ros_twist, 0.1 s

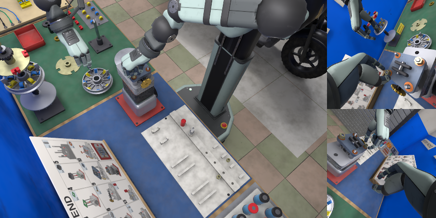R 614 -75 295, -1 0 -100, -1 100 0, 11, tips 13 23 104, 13 56 106, 5 37 63, -8 34 56. L 505 31 268, -1 0 -100, -93 36 1, 10, tips 12 -24 104, 12 -56 105, 6 -36 61, -8 -34 55. Base. Camera 723 452 880, -31 -37 -88, -80 59 4

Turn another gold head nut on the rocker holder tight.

right_twist: {linear: {x: -0.001, y: -0.011, z: 0.000}, angular: {x: 0.00, y: 0.00, z: 0.00}}
right_gripper: {position: 0.011}
right_thumb: {thumb_x: 0.000, thumb_y: 0.000, thumb_z: 0.000}
right_index: {index_x: 0.000, index_y: 0.000, index_z: 0.000}
right_middle: {middle_x: 0.000, middle_y: 0.000, middle_z: 0.000}
right_ring: {ring_x: 0.000, ring_y: 0.000, ring_z: 0.000}
left_twist: {linear: {x: -0.002, y: -0.010, z: -0.034}, angular: {x: 0.00, y: 0.00, z: 0.21}}
left_gripper: {position: 0.010}
left_thumb: {thumb_x: 0.000, thumb_y: 0.000, thumb_z: 0.000}
left_index: {index_x: 0.000, index_y: 0.000, index_z: 0.000}
left_middle: {middle_x: 0.000, middle_y: 0.000, middle_z: 0.000}
left_ring: {ring_x: 0.000, ring_y: 0.000, ring_z: 0.000}
cmd_vel: {linear: {x: 0.000, y: 0.000}, angular: {z: 0.00}}
